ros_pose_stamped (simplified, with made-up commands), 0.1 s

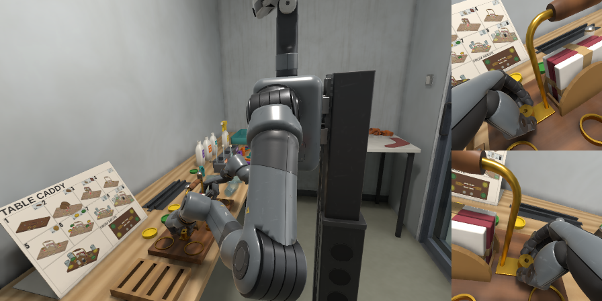R 395 -132 51, 16 31 -94, 95 -30 6, 20, tips 17 30 123, 25 67 124, 6 67 124, -13 41 57. L 396 95 51, 1 -35 -94, -99 15 -7, 18, tips 16 -31 123, 25 -64 124, 6 -67 124, -13 -41 58. Base. Camera 16 722 545, 30 -91 -27, -95 -29 -6
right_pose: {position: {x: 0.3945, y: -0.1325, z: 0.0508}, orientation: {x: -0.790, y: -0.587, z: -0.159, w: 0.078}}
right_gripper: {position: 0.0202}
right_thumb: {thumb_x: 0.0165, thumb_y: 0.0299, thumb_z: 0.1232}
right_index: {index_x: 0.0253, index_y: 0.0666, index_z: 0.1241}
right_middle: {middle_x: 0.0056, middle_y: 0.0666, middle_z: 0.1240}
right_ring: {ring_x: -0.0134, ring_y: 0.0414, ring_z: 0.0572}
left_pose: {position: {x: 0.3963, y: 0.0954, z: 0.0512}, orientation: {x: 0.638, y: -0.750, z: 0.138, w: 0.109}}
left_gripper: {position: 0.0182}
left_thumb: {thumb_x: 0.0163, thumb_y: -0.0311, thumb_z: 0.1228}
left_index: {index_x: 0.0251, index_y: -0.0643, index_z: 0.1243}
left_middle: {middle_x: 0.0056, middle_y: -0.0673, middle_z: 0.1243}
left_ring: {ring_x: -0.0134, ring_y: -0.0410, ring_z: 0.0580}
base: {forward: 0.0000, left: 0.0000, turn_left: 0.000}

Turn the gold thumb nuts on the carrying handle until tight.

right_pose: {position: {x: 0.3961, y: -0.1330, z: 0.0522}, orientation: {x: -0.883, y: -0.434, z: -0.172, w: 0.046}}
right_gripper: {position: 0.0054}
right_thumb: {thumb_x: 0.0182, thumb_y: 0.0397, thumb_z: 0.1205}
right_index: {index_x: 0.0244, index_y: 0.0603, index_z: 0.1225}
right_middle: {middle_x: 0.0056, middle_y: 0.0611, middle_z: 0.1221}
right_ring: {ring_x: -0.0133, ring_y: 0.0419, ring_z: 0.0567}
left_pose: {position: {x: 0.3974, y: 0.0939, z: 0.0511}, orientation: {x: 0.497, y: -0.849, z: 0.117, w: 0.137}}
left_gripper: {position: 0.0035}
left_thumb: {thumb_x: 0.0169, thumb_y: -0.0406, thumb_z: 0.1201}
left_index: {index_x: 0.0252, index_y: -0.0597, index_z: 0.1232}
left_middle: {middle_x: 0.0056, middle_y: -0.0611, middle_z: 0.1223}
left_ring: {ring_x: -0.0133, ring_y: -0.0418, ring_z: 0.0572}
